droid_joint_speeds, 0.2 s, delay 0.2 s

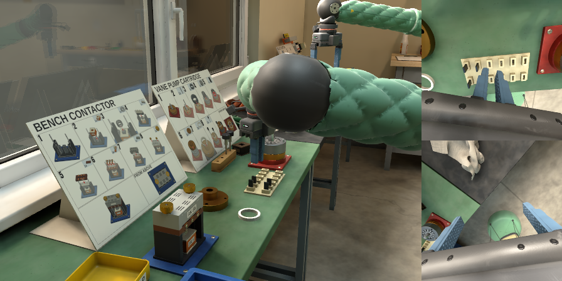R joints 117 48 -98 100 -70 98 -108, 756 -247 281, 0 1 -100, -32 -95 0, 110. L joints 119 60 -119 118 101 -81 53, 671 316 80, 0 0 -100, -2 -100 0, 14. Torso joints 463. Camera 51 1210 474, 63 -71 -30, -75 -66 -1

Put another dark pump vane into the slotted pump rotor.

[0.00, 0.00, 0.00, 0.00, 0.00, 0.00, 0.00, 0.00, -0.10, 0.03, -0.04, 0.02, -0.13, 0.10, 0.20, 0.88, 0.002]
